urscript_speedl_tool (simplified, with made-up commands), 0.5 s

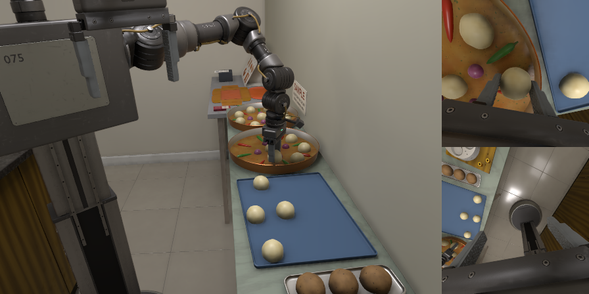R -130 91 436, 0 100 0, -81 0 -59, 110. L 168 518 989, 0 100 0, -50 0 -87, 51. Base. Camera 578, -3 43 90, 100 6 0

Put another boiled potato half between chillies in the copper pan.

right: speedl(in_tool([0.000, 0.000, 0.000, 0.00, 0.00, 0.00]), a=5)
right: rq_move(0)
left: speedl(in_tool([-0.006, -0.008, 0.062, 0.01, 0.01, 0.00]), a=5)
left: rq_move(102)
set_base([0.000, 0.000, 0.000])
